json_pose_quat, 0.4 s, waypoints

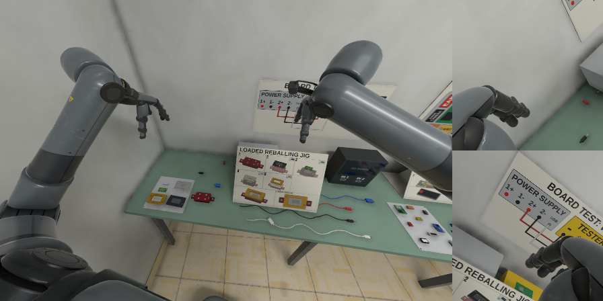R 597 -88 475, 0 0 -100, 100 0 0, 96, tips 17 -13 122, 29 106 123, 6 107 125, -18 107 121. L 493 390 462, 0 0 -100, -100 0 0, 96, tips 17 13 122, 29 -106 123, 6 -107 125, -13 -40 69. Base. Camera 131 24 742, 72 22 -66, 29 -96 0
{"right": {"position": [0.597, -0.088, 0.475], "rotation": [0.000, -0.707, -0.707, 0.000], "gripper": 0.096, "thumb": [0.017, -0.013, 0.122], "index": [0.029, 0.106, 0.123], "middle": [0.006, 0.107, 0.125], "ring": [-0.018, 0.107, 0.121]}, "left": {"position": [0.493, 0.390, 0.462], "rotation": [0.000, 0.707, -0.707, 0.000], "gripper": 0.096, "thumb": [0.017, 0.013, 0.122], "index": [0.029, -0.106, 0.123], "middle": [0.006, -0.107, 0.125], "ring": [-0.013, -0.040, 0.069]}, "base": [0.000, 0.000, 0.000]}

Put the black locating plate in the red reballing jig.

{"left": {"position": [0.487, 0.392, 0.421], "rotation": [-0.004, 0.711, -0.703, 0.002], "gripper": 0.076, "thumb": [0.017, -0.002, 0.124], "index": [0.028, -0.091, 0.125], "middle": [0.006, -0.092, 0.125], "ring": [-0.013, -0.040, 0.067]}}
